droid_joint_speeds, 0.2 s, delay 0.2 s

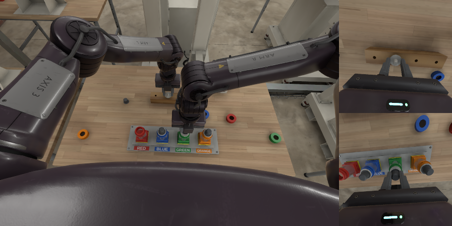R joints 94 22 -112 117 -70 -6 3, 348 -53 134, 0 0 -100, 0 -100 0, 21. L joints 89 -2 -127 55 -58 19 -27, 569 27 67, 0 0 -100, -1 -100 0, 29. Torso joints 933. Base. Head 2 62. Camera 123 2 695, 47 2 -88, 4 -100 0

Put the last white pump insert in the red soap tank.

[0.00, 0.00, 0.00, 0.00, 0.00, 0.00, 0.00, 1.00, 0.00, 0.00, 0.00, 0.00, 0.00, 0.00, 0.00, 1.00, 0.000, 0.000, 0.000, 0.00, 0.00, 0.00]
